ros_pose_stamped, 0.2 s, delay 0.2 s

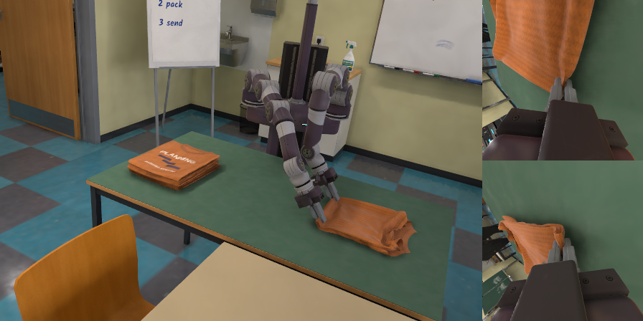R 591 190 22, 16 59 -79, -21 -76 -62, 9. L 398 239 22, 17 59 -79, -21 -76 -61, 8. Base. Camera 1955 92 820, -90 -15 -41, -21 97 10
right_pose: {position: {x: 0.5914, y: 0.1898, z: 0.0220}, orientation: {x: -0.937, y: 0.127, z: -0.043, w: 0.322}}
right_gripper: {position: 0.0086}
left_pose: {position: {x: 0.3980, y: 0.2391, z: 0.0216}, orientation: {x: -0.937, y: 0.128, z: -0.048, w: 0.321}}
left_gripper: {position: 0.0081}
base: {forward: 0.0000, left: 0.0000, turn_left: 0.000}

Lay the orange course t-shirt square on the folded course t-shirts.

right_pose: {position: {x: 0.5902, y: 0.1890, z: 0.0264}, orientation: {x: -0.939, y: 0.129, z: -0.041, w: 0.317}}
right_gripper: {position: 0.0042}
left_pose: {position: {x: 0.3983, y: 0.2398, z: 0.0278}, orientation: {x: -0.938, y: 0.129, z: -0.046, w: 0.317}}
left_gripper: {position: 0.0055}
